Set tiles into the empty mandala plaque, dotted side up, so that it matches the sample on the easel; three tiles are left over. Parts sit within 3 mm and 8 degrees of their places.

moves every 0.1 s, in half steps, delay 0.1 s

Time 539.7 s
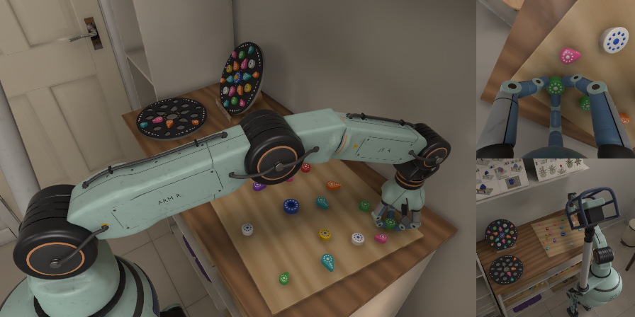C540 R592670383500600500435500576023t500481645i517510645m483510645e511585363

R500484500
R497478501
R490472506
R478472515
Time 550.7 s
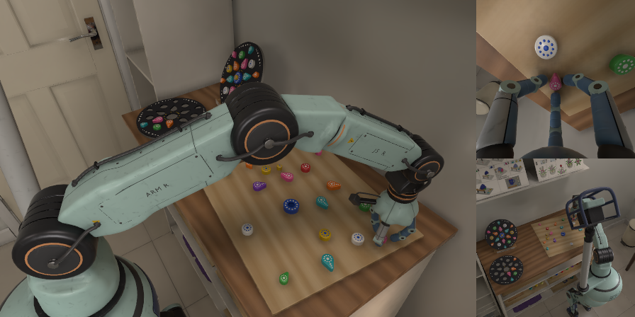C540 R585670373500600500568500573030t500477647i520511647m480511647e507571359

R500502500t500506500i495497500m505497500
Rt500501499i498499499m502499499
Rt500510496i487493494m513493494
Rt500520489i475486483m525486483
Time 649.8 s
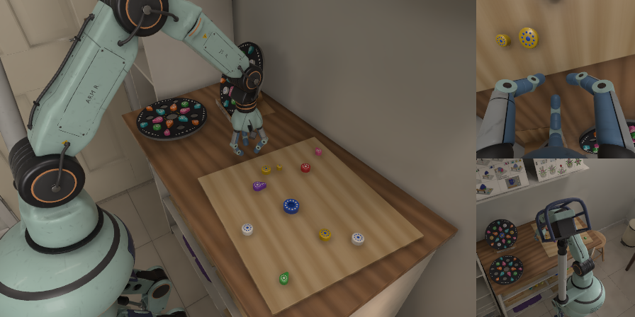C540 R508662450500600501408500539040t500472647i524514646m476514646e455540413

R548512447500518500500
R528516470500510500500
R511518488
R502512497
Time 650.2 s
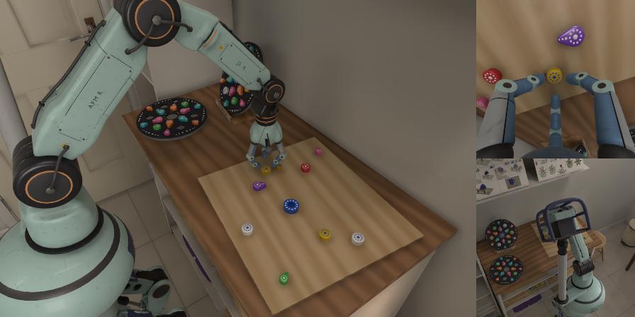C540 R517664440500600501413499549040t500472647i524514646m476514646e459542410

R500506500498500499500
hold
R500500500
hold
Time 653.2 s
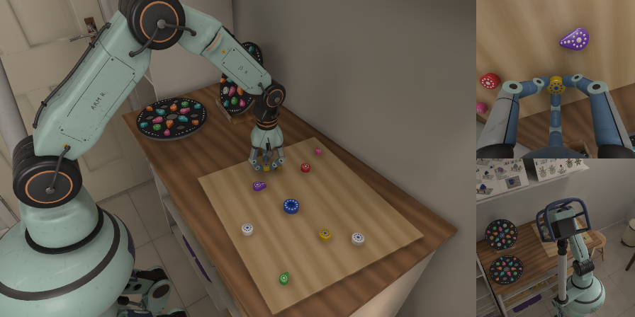C540 R517666440500600500413500550023t500481645i517510646m483510645e461544411

R466476536500504500500
R447486557500508500500
R429494577500512500500
R416498588499514502500
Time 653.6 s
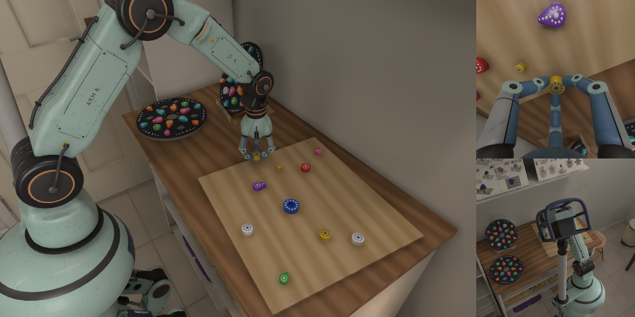C540 R508662450501600500416501554023t500481645i517510646m483510645e455540413

R412500590499514502500i472483481m527485482
R411502592502514501500
R410500594502514501500
R413500593502512501500
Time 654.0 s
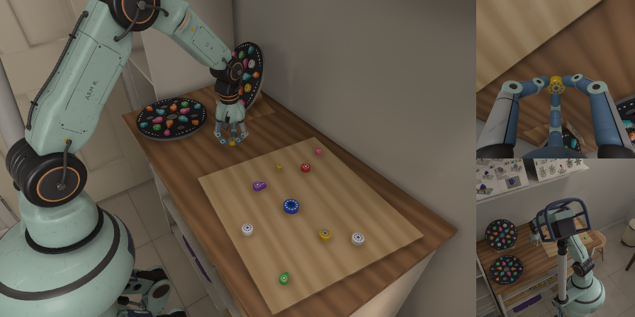C540 R487662472501600499423501564023t500481645i517510646m483510645e445539424

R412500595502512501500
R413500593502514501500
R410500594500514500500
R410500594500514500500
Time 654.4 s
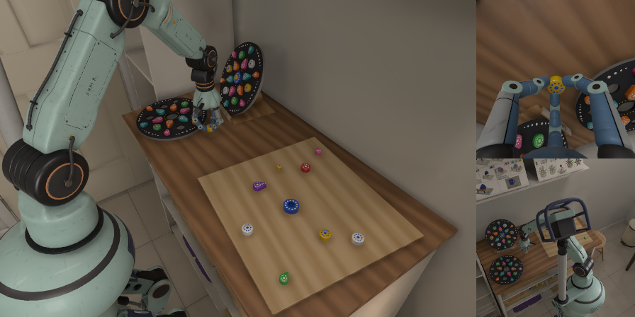C540 R470662490501600500429501570023t500481645i518510646m482509645e439541431

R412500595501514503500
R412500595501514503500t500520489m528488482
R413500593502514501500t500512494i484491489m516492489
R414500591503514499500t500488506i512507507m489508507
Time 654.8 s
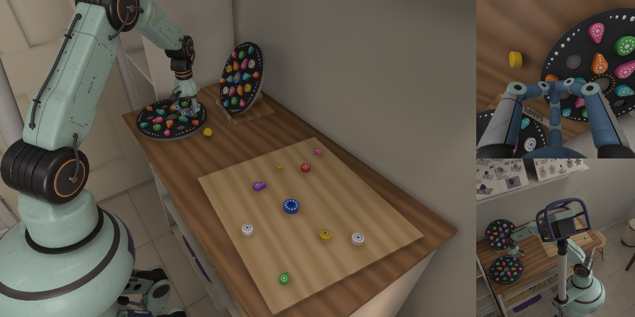C540 R450662511500600499436501577000t500492640i505502639m494502639e431546443

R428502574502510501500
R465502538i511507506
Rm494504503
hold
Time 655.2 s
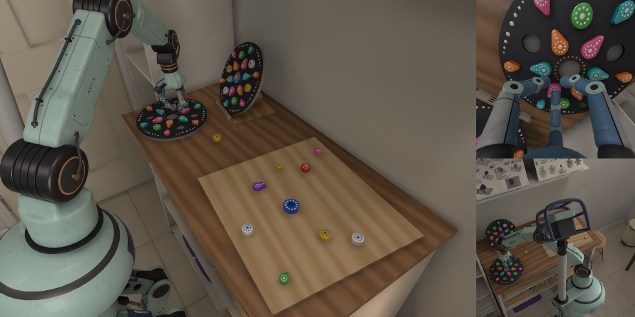C540 R438662523500600499441501581021t500481646i516509646m484509646e424553451

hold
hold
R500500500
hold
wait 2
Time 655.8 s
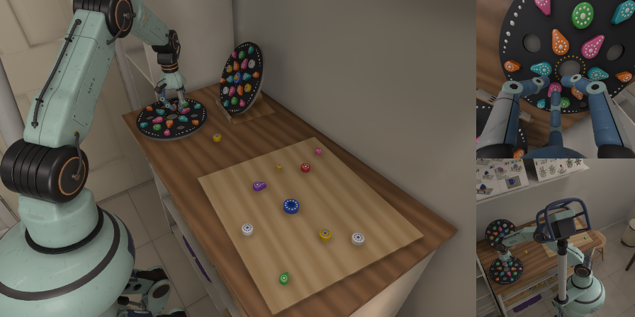C540 R438662523500600500441500581023t500480646i517510646m483510646e424553451

hold
R505500496t500492500i507504500m493504500
R511500488
R530500471i507504500
R550500452
R569500436
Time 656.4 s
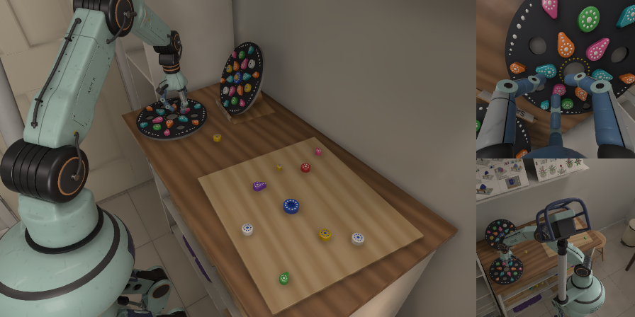C540 R443662518500600500441500581038t500473646i523513646m477513646e427550447

R581500422
R588500414
R587500416
R582500420
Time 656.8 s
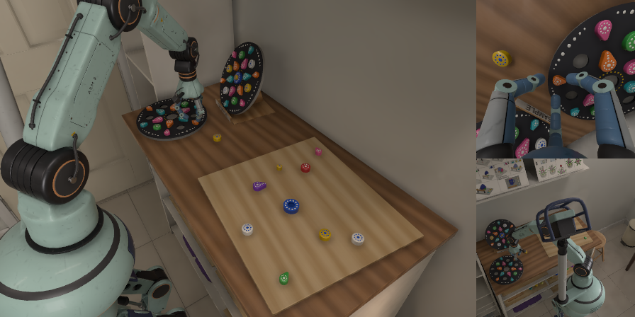C540 R461662501500600500441500581040t500472646i524514646m476514646e436544437

R572500430
R554504450
R534510469
R516512484
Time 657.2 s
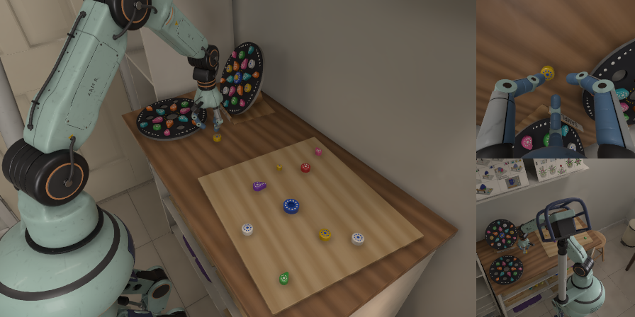C540 R475662488500600500441500581040t500472646i525514646m476514646e441542432

R506510494
R501506498
hold
hold
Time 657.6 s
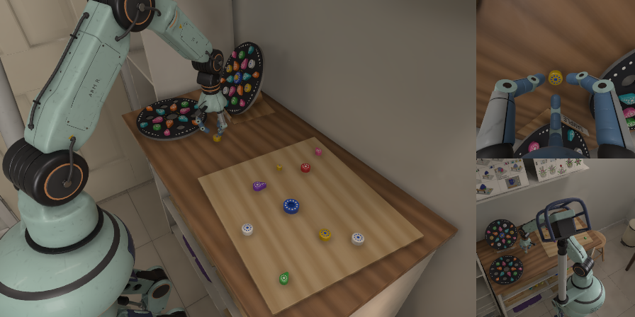C540 R476664487500600500441500581040t500472646i525514646m476514646e442543432

R499500502
hold
hold
hold
R502504501
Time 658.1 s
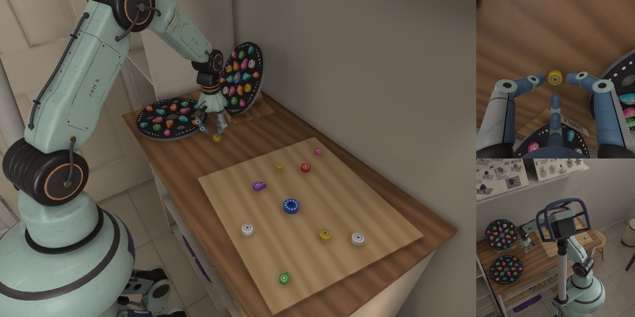C540 R476664487500600500441500581040t500472646i525514646m476514646e442543432

R504510505
R503518506
R503522506
R501528503
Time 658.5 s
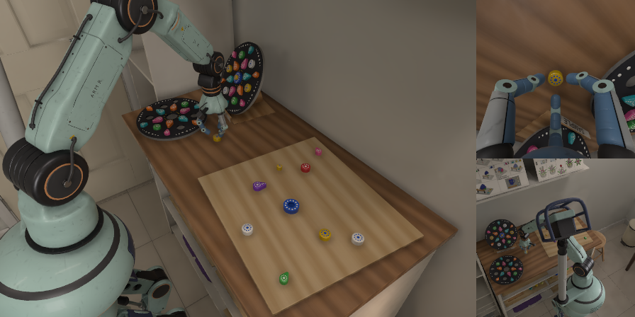C540 R477667488500600500441500581040t500472646i525514646m476514646e442544433

R500528500
R500520500
R500512500t500505500i496498500m504498500
R500508500
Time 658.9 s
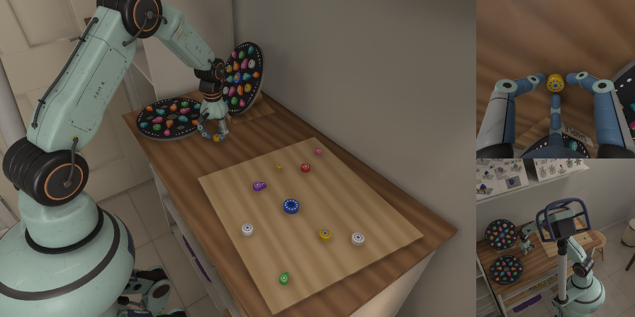C540 R477672488500600500441500581038t500473646i524514646m477514646e444548436

R500506500m504498500
Rt500505500i496498500m504498500
Ri496498500m504498500
Rt500501500i498499500m501499500
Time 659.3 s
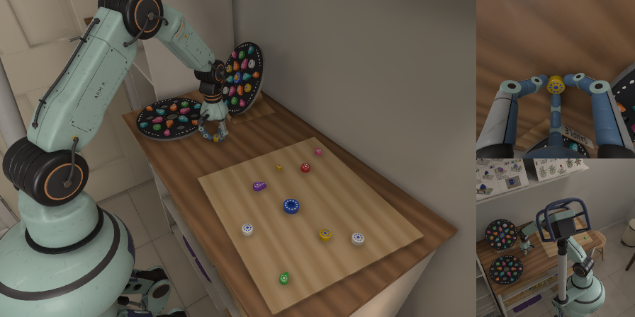C540 R477673488500600500441500581028t500479647i519511647m481511647e444548436

Rt500511495i486491493m515491493
Rt500522488i473484482m527484482
Rt500525486i470483479m530483478
Rt500521488i474486482m527485481
Ri474486484m526485483
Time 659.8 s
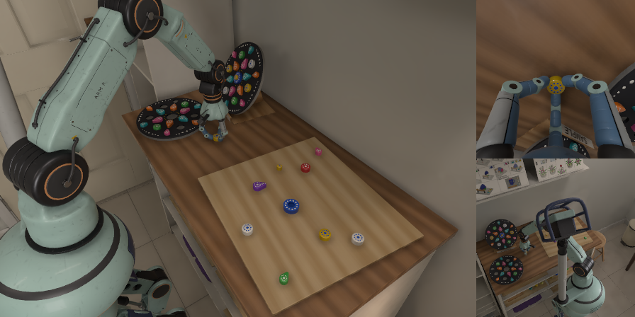C540 R477673488500600500441500581023t500481646i518510645m483510646e444548436

R500498500i474486483m526484482
R500496500t500522488i472485481m527483480
R500494500
R500494500m528483479
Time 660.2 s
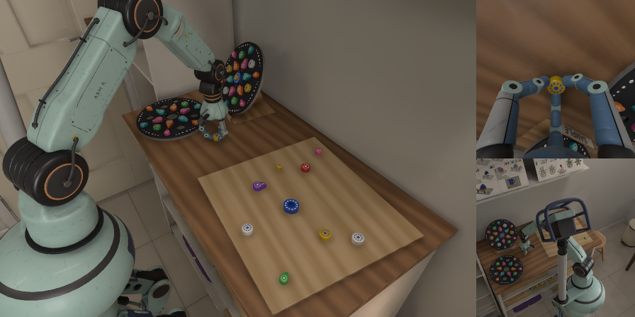C540 R477672488500600500441500581023t500481645i518510645m483510646e444548436

R500490500
R500484500
R497478501
R490468510
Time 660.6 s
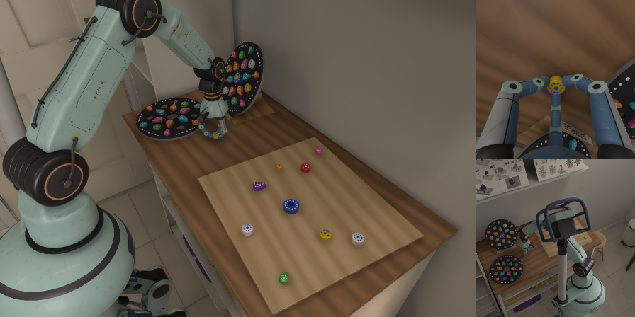C540 R477670488500600500441500581023t500481645i518510645m483510646e443546435

R478462522
R454466545
R430478566
R414490582
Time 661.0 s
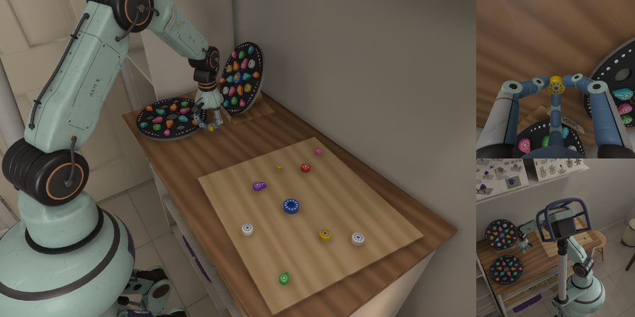C540 R469662495500600500441500581023t500481645i518510645m483510645e437544437

R407498592
R404500593
R401500593
R400500595
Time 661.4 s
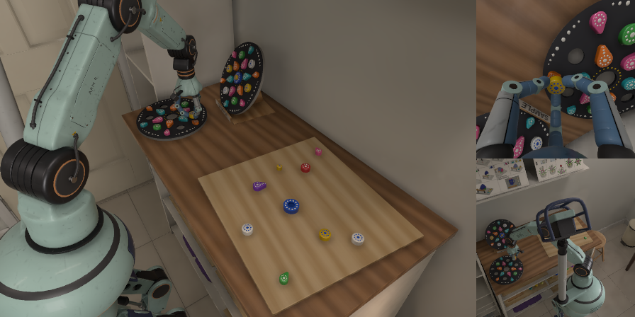C540 R452662512500600499441501581023t500481645i518510645m483510645e430548445

R406500594
R407500590
R414502582
R434510564
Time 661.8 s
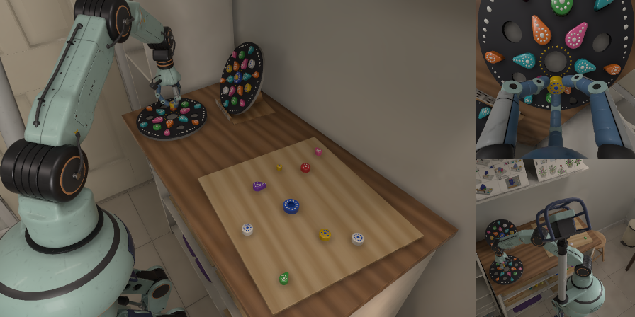C540 R428662534500600499441501581023t500481645i518510645m483510645e417562459

R457516543
R479516520
R493514508
R499508502
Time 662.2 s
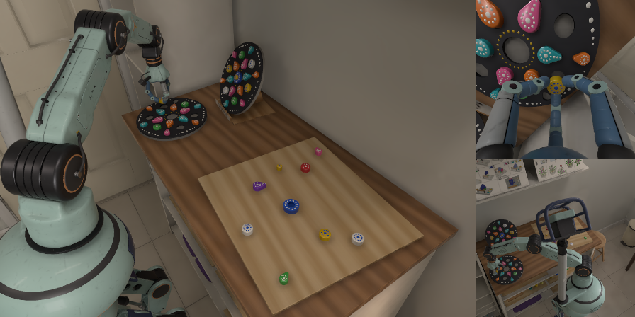C540 R420664542500600499441501581023t500481645i518510645m483510645e414568462

hold
hold
hold
hold
R500506500
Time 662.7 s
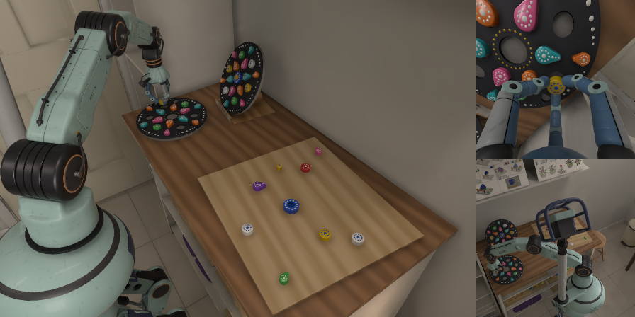C540 R420665542500600500441500581023t500481645i518510645m483510645e414569462

R500512500502500501500
R500516500
R500514500
R500512500
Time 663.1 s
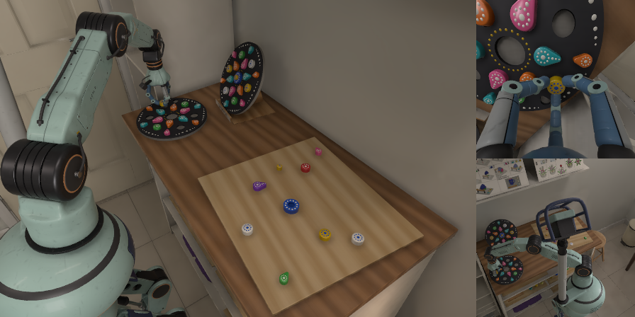C540 R420668542500600500441499581023t500481645i518510645m483510645e414570463

R500508500
R500508500i471485481m528482480
R500506500
hold
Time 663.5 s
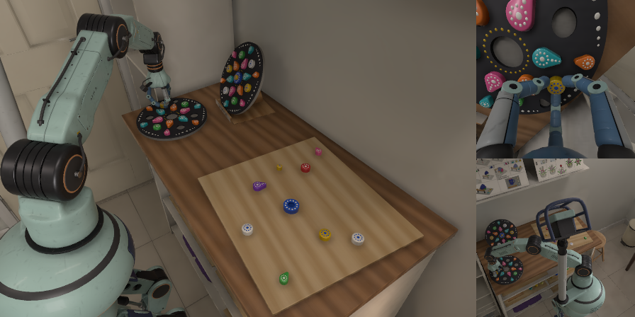C540 R420670543499600500441499581023t500481645i517510645m483510645e414571463

hold
Rt500511495i484492492m515490492
Rt500499500i499500500m501500500
Rt500498500i502501500m498501500
R500502500t500496500i503502500m497502500
Ri503502500m497502500
hold
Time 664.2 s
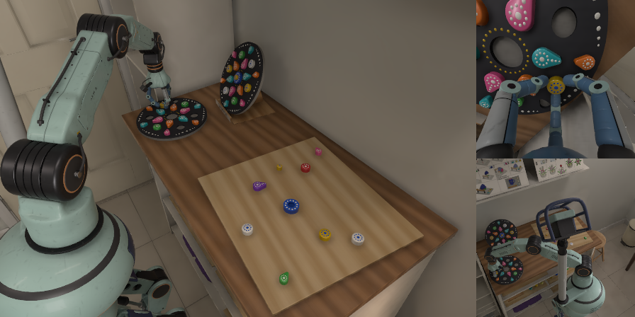C540 R420670542500600501441499581028t500478646i520511646m481511646e414571463

Rt500498500i502501500
Rt500498500i502501500m498501500
R500496500m498501500
R500486500m497502500
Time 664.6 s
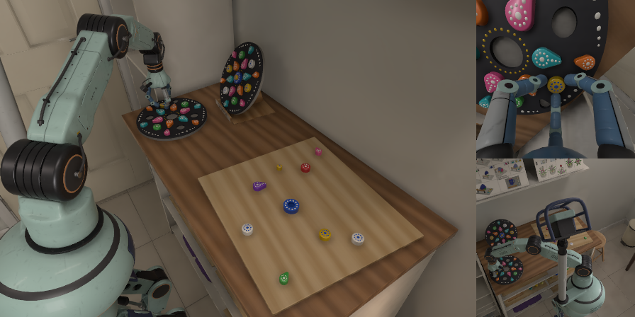C540 R420670542500600500441499581034t500475645i522513646m479512646e414571463

R501474498t500499500
R503464490t500498501i501501501m498501501
R513466473t500498501
R528478447t500498501i501501501
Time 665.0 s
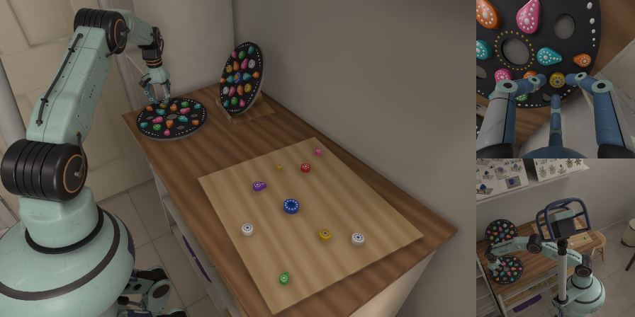C540 R421663540500600501441499581038t500474646i523514646m476514646e415564460

R541488420i501500500
R554494397
R560498382
R563500377
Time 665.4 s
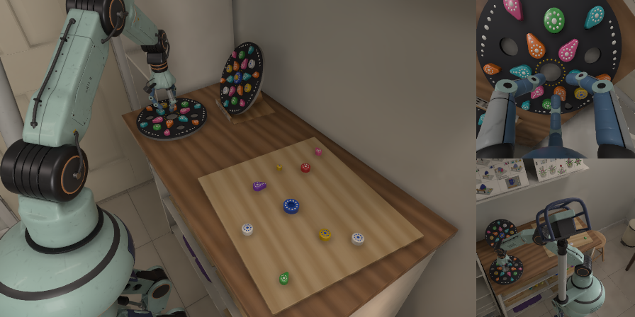C540 R432662519499600501441499581039t500473646i524514646m476514647e422548448

R561500376
R560500378
R561500380
R563500377
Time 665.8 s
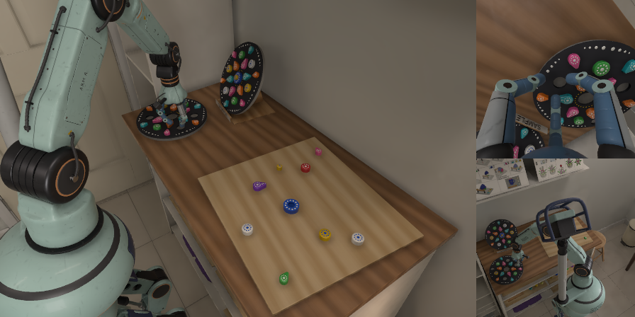C540 R444662496499600501441499581039t500473646i524514646m476514647e427539437

R562500379
R561500380
R561500380
R561500380
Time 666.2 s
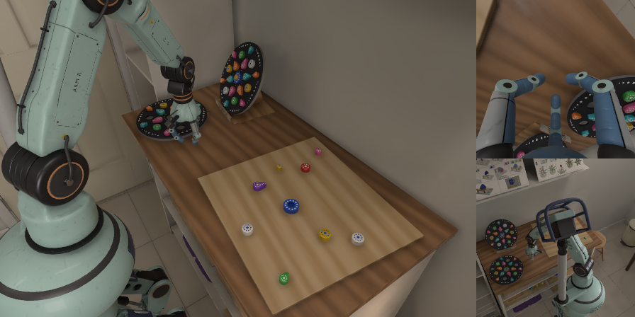C540 R459662466499600501441498581039t500473646i524514646m476514647e433529419

R561500380
R565502378
R562502379
R561500380
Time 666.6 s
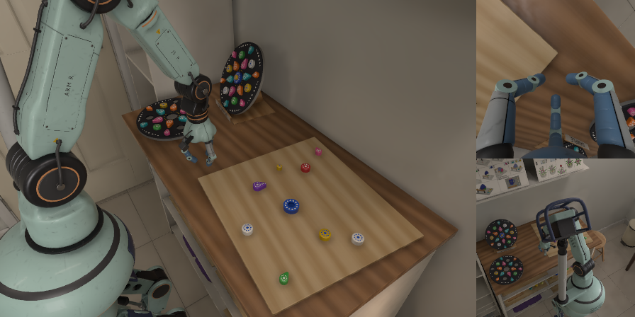C540 R471662443499600501441498581039t500473646i524514646m476514647e436526410

R563500381
R564500380
R565500378
R564500380
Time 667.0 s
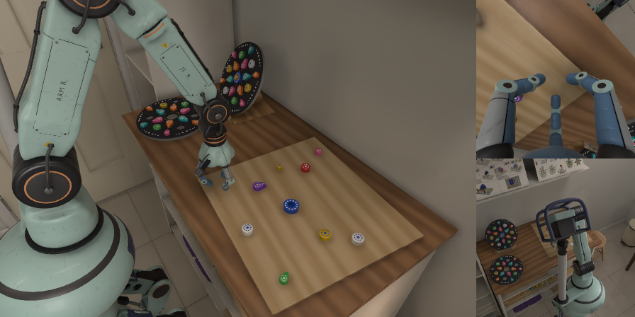C540 R486662413499600501441498581039t500473646i524514646m476514647e442525397

R562502383
R561502385
R552506405
R538512432
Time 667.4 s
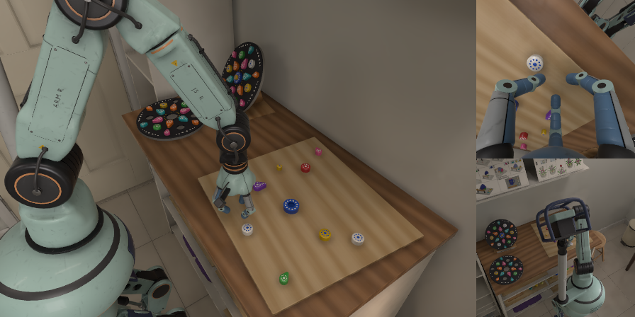C540 R498662389499600501441498581039t500473646i524514646m476514647e449527388

R522518462
R512518484
R505512496
hold
